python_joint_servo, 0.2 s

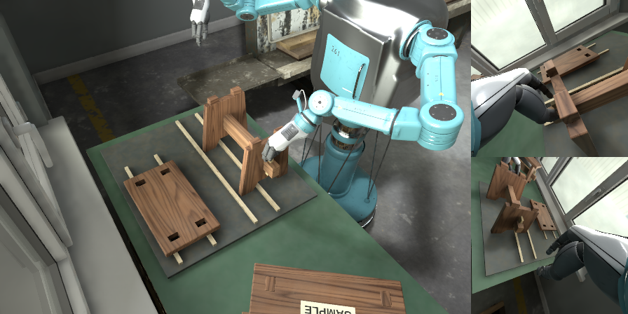R joints 52 52 -6 101 77 -99 -16, 500 -356 299, 1 1 -100, 77 64 1, 21, tips 16 22 125, 15 71 126, 7 44 74. L joints 91 48 -94 114 44 -62 91, 548 152 174, 7 -26 -96, -99 -13 -3, 18, tips 15 -24 124, 15 -69 125, 7 -44 72. Torso joints 285. Base. Camera 1057 750 986, -37 -58 -73, -85 53 0
right.servo_j([0.911, 0.903, -0.108, 1.769, 1.345, -1.727, -0.272])
right.gripper.move(0.021)
right.move_thumb(0.016, 0.022, 0.125)
right.move_index(0.015, 0.071, 0.126)
right.move_middle(0.007, 0.044, 0.074)
left.servo_j([1.587, 0.836, -1.648, 1.982, 0.760, -1.085, 1.588])
left.gripper.move(0.018)
left.move_thumb(0.015, -0.024, 0.124)
left.move_index(0.015, -0.069, 0.125)
left.move_middle(0.007, -0.044, 0.072)
torso.move(0.285)
base.move(0.000, 0.000, 0.000)

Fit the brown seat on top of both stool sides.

left.servo_j([1.652, 0.908, -1.607, 2.015, 0.869, -1.104, 1.504])
left.gripper.move(0.017)
left.move_middle(0.007, -0.044, 0.074)
